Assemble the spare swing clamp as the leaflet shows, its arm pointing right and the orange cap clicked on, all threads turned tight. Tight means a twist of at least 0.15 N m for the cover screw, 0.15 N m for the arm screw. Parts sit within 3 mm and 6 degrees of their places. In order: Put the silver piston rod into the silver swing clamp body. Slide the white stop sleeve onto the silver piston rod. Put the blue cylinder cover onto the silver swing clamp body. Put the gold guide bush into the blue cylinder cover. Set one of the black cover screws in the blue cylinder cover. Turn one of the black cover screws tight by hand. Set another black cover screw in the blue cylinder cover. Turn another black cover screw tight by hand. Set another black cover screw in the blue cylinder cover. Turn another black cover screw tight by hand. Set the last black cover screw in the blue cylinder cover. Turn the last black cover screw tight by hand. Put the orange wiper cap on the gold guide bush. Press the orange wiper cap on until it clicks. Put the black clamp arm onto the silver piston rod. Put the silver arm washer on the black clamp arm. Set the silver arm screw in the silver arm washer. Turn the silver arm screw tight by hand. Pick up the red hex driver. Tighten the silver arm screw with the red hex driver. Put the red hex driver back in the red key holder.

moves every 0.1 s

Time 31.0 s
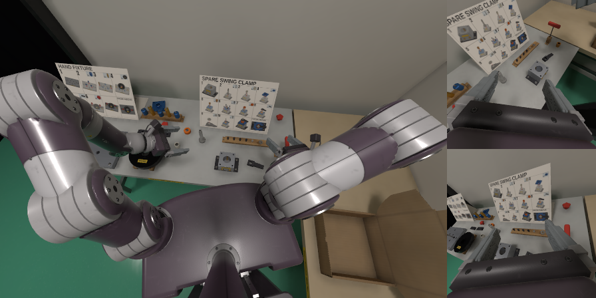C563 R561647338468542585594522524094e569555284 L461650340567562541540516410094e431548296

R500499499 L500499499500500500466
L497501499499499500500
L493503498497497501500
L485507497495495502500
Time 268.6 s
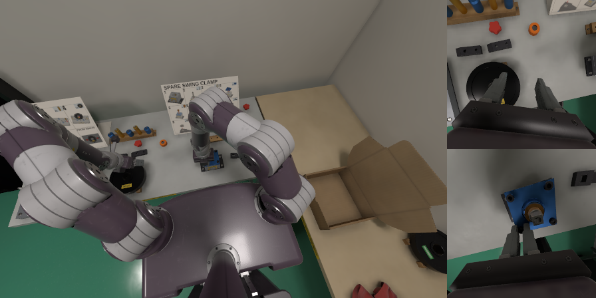C563 R480704335499600500600500497012e496580320 L398686332507593537598500483060e408566297

R501500499500558500500
R501500499500561499500
R501500499500561499500
R501500499500560500500
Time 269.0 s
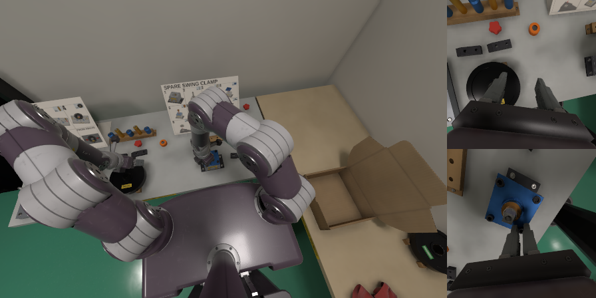C563 R480704335500600500562500421012e496580320 L398686332507593537598500483060e408566297

R501500499500561500500
R502500499500561500500
R502500499500561499500
R502500499499561499500
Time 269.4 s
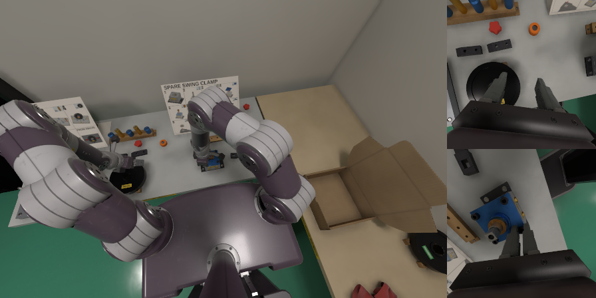C563 R480704336500600500478500402012e496580320 L398686332507593537598500483060e408566297

R502500499499558500500
R502500499500545500500
R502500498500530500500
R501500498500522500500
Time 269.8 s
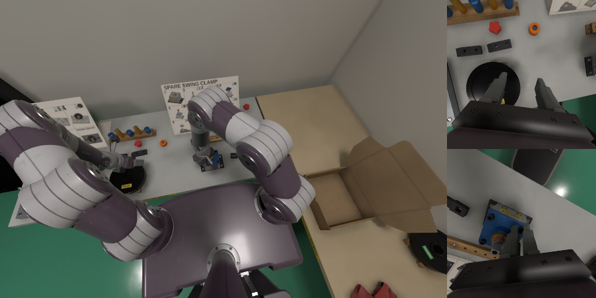C563 R480704336499600500428499431012e496580320 L398686332507593537598500483060e408565297

R501500498500520500500
R501500498500520500500
R501500498500522500500
R501500498499536500500
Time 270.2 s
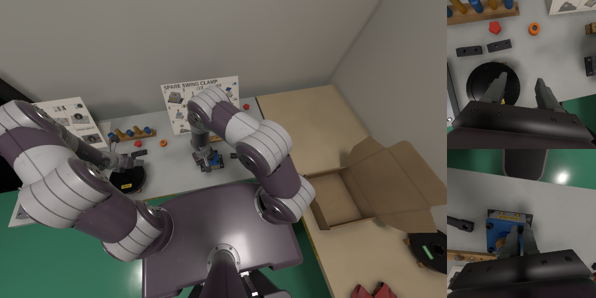C563 R480704335499600500409500459012e495580320 L398686332507593537598500483060e408566296

R501500498499549500500
R501500498500543500500
R501500498500530500500
R501500498500522500500
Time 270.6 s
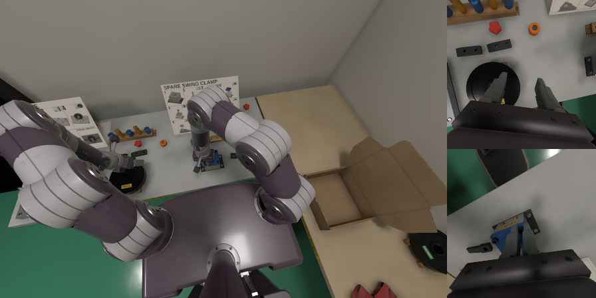C563 R480704336499600500400499509012e495580320 L398686332507593537598500483060e408566296

R501500498499520500500
R501500498499520500500
R501500498500522500500
R501500498500536500500
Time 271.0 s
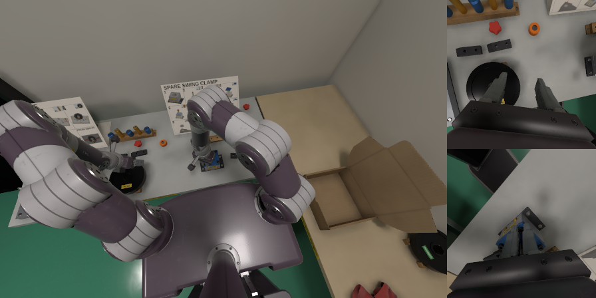C563 R480704335499600500408500539012e495580320 L398686332507593537598500483060e408566296

R501500498500551500500
R501500498500559500500
R501500498500560499500
R501500498500561500500
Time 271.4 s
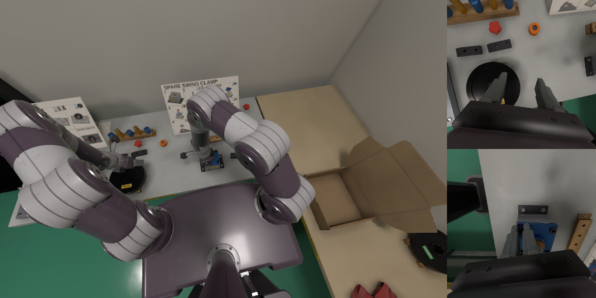C563 R480704335500600500474500597012e495580321 L398686332507593537598500483060e408566297

R501500498500558500500
R501500499500543500500
R501500499500525500500
R501500499500517500500
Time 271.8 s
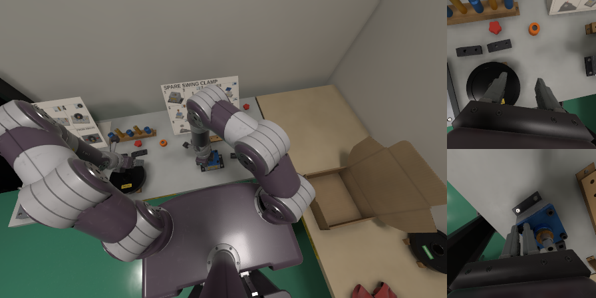C563 R480704335500600500526500597012e495580321 L398686332507593537598500483060e408566297

R501500499500515500500
R501500499500514500500
R501500499500510500510
R501500499500491500508
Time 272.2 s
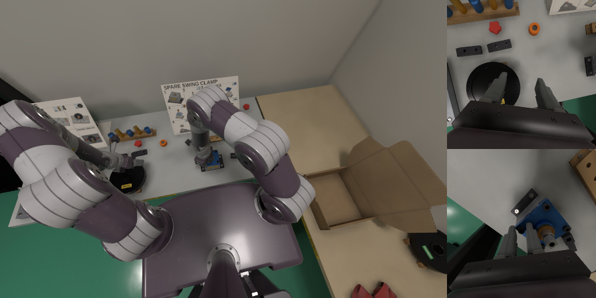C563 R480704335500600500543500590021e495580321 L398686332507593537598500483060e408566297

R500499499500468500500
R501499499500451501500
R501499500500443501500
R501499500500440500500
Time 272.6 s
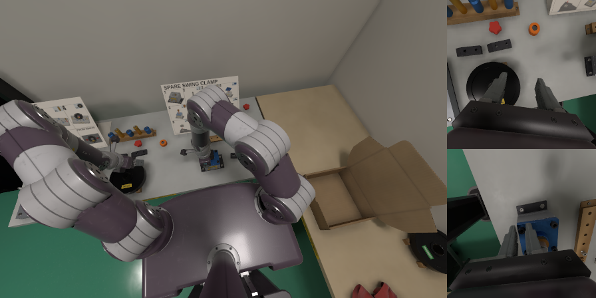C563 R480704335500600500473500596020e495580321 L398686332507593537598500483060e408566297

R501499500500439500500
R501499500500439501500
R501499500500439501500
R500499499500439500500
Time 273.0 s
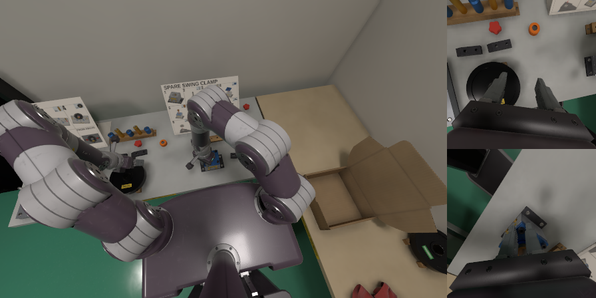C563 R480704336499600500408500540020e495580321 L398686332507593537598500483060e408566297

R500499499500441500500
R501499499500455500500
R502500499500471500500
R502500499500478500500
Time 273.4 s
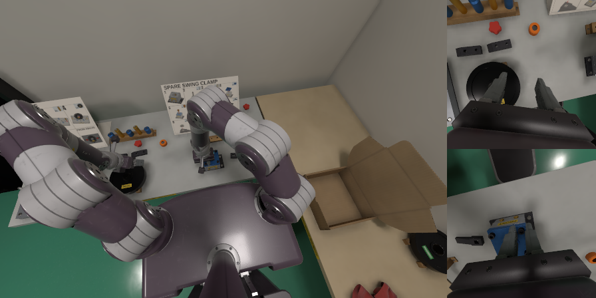C563 R480704335500600500402500482020e495580321 L398686332507593537598500483060e408566297

R501499499500480501500
R501499499500480501500
R501499499500478500500
R501499500500464500500
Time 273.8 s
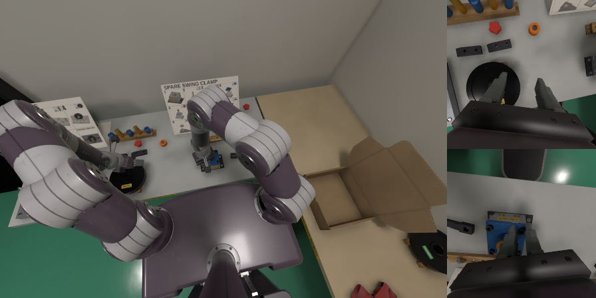C563 R480704335500600500413499451020e495580321 L398686332507593537598500483060e408566297

R501499500500451500500
R501499499500457500500
R501499499500470500500
R501499499500478500500
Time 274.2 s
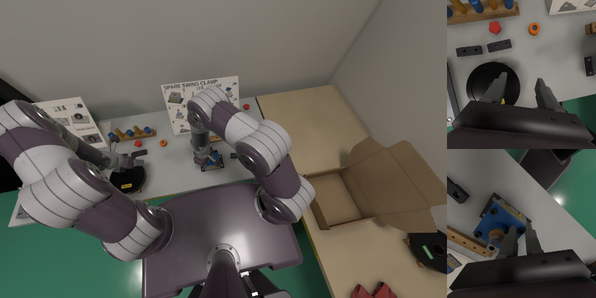C563 R480704335500600500452500412020e495580320 L398686332507593537598500483060e408566297

R501500499500480500500
R501500499500480501500
R501499499500477501500
R501499500500464500500
